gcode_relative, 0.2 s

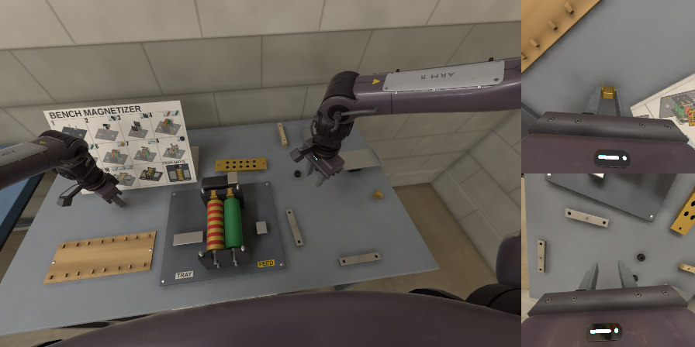R 473 -211 985, 0 1 -100, 91 41 0, 37. L 543 446 848, 0 0 -100, 63 78 0, 25. Base. Camera 129 -8 1510, 58 -7 -81, -12 -99 0

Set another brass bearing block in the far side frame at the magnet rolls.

T1 G91 G1 X-0.2 Y-45.9 Z-8.6 A0.1 B0.1 C4.5 S36.5
T2 G91 G1 X0.0 Y0.0 Z0.0 A0.0 B0.0 C0.0 S19.9
